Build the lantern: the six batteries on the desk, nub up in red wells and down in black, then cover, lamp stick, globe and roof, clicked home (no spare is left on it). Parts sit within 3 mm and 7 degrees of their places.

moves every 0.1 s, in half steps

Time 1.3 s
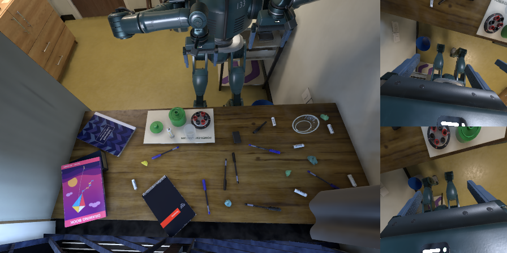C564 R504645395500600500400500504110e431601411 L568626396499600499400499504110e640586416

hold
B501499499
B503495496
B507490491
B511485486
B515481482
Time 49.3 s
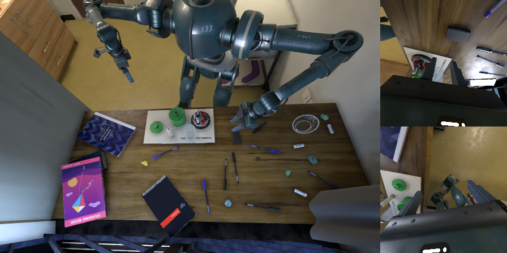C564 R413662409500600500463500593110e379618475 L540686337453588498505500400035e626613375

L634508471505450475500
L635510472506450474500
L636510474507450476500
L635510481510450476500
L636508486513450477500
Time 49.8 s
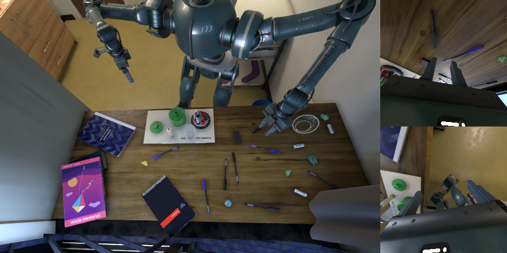C564 R413662409500600500463500593110e379618475 L575688330477596487548500412035e624593387

L635508493515450478500
L634508496515450478500
L634508500518450479500
L634508500520450482500
L632508501521450484500
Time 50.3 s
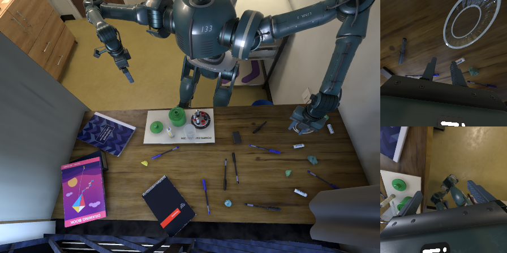C564 R413662409500600500463500593110e379618475 L610690329498600497582500443035e622588388

L630508505522450486500
L627508508521450489500
L623512509522452490500
L609520507519460494500
L594528506518466495500
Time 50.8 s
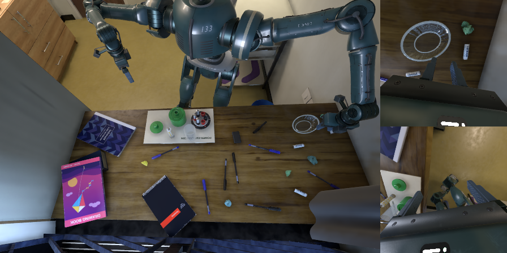C564 R413662409500600500463500593110e379618475 L642693331503598517598500482035e624597381

L577536504514472497500
L560540502511478499500
L540532499506486499500
L525522500504492498500
L513510500
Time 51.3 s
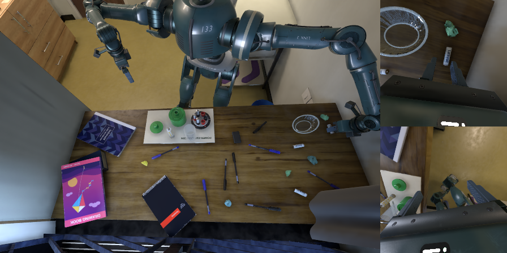C564 R413662409500600500463500593110e379618475 L656702332500597526600500500035e625611375

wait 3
L500500500
hold
hold
L502504499
L503506501
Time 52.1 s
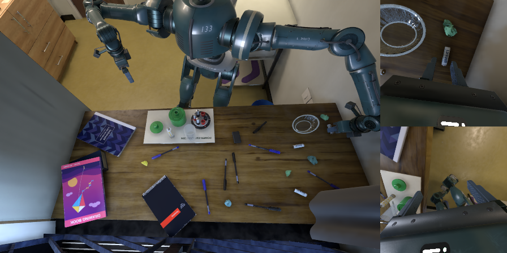C564 R413662409500600500463500593110e379618475 L657702332500597526600500500035e625612375

L504514503500498500500
L506520503
L504522503
L503520501
L500514500
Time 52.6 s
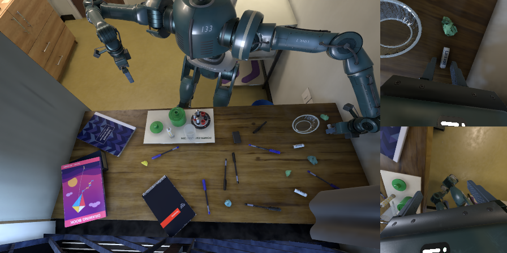C564 R413662409500600500463500593110e379618475 L657707332500597526600500501035e626615374

L500508500
hold
hold
L500502500500500500465
hold
hold
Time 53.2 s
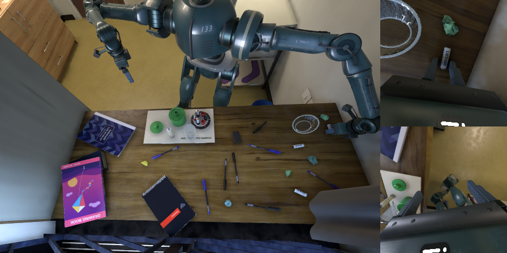C564 R413662409500600500463500593110e379618475 L657708332500597526600500501024e626616374

hold
hold
L502500499
hold
hold
